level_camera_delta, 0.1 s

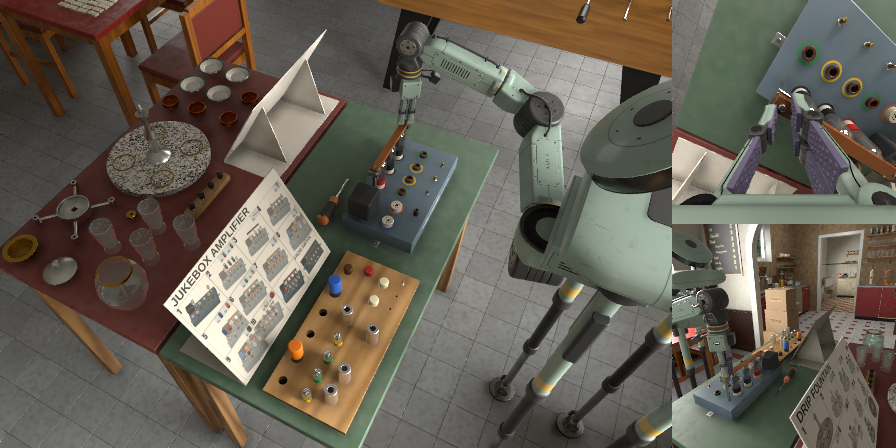R 178 1027 1173, 0 100 0, 10 0 -99, 16. Base. Camera 1189, -1 79 61, 100 2 0

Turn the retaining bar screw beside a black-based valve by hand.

R500501497500441500500 B500500500
